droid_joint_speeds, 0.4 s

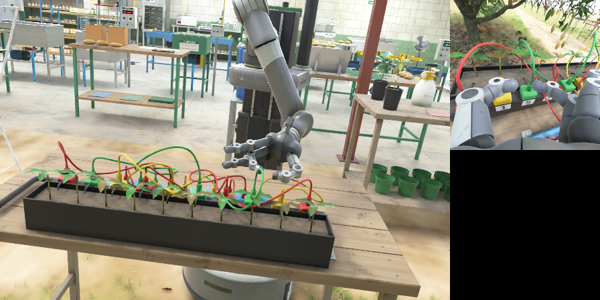R joints -8 66 32 109 56 -92 79, 707 276 166, 95 -1 -31, 3 -99 12, 25, tips 0 -25 158, 30 122 159, 0 23 160, -30 125 157. Torso joints 874. Base. Camera 1640 534 572, -87 -36 -34, -41 91 9

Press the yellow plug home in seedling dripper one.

[0.00, 0.08, -0.04, -0.02, -0.05, -0.03, 0.06, 0.83, 0.000, 0.000, 0.000, 0.000, 0.000, 0.000, 0.000, 0.000, 0.000, 0.000, 0.000, 0.000, 0.000, 0.000, 0.000, 0.000]
